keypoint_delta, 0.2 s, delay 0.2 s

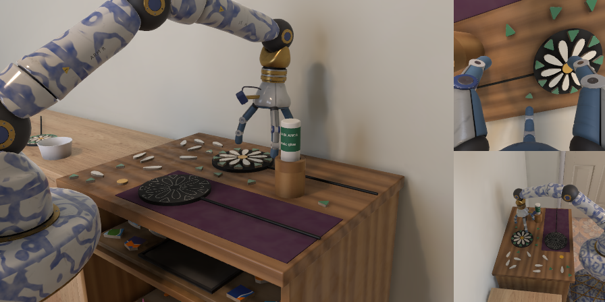R 90 321 1037, -8 100 -5, -9 4 99, 135, tips 0 -75 147, 66 38 147, -65 38 147. Base. Camera 391, -1 31 95, 100 3 0

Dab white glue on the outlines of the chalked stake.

R503412486499502531503500471t500512500i485492500m515491500 B500500500
